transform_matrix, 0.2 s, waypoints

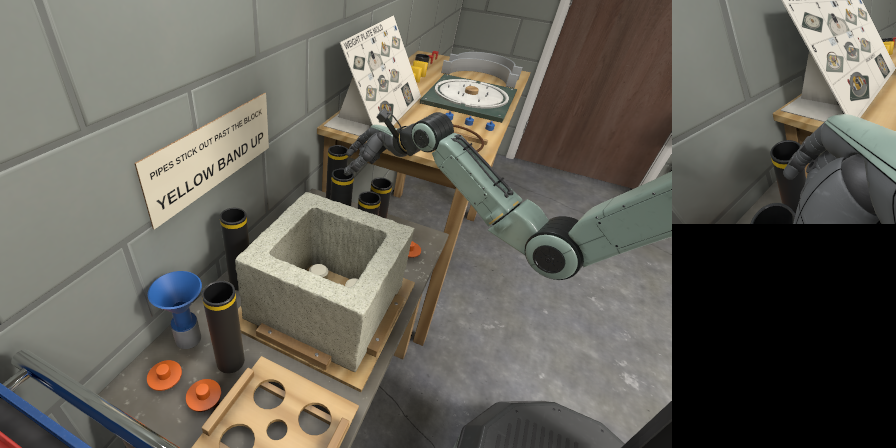R 795 -212 253, 63 26 -73, 38 -92 0, 50, tips 19 9 149, 20 104 150, 8 53 90, -13 48 80. Base. Camera 416 674 800, 33 -71 -62, -89 -46 6
matrix: 0.675 0.384 0.629 0.795 0.280 -0.923 0.263 -0.212 0.682 -0.002 -0.731 0.253; gripper: 0.050; thumb: 0.019 0.009 0.149; index: 0.020 0.104 0.150; middle: 0.008 0.053 0.090; ring: -0.013 0.048 0.080
base: 0.000 0.000 0.000

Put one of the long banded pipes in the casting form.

matrix: 0.675 0.383 0.630 0.797 0.280 -0.924 0.262 -0.209 0.682 0.000 -0.731 0.244
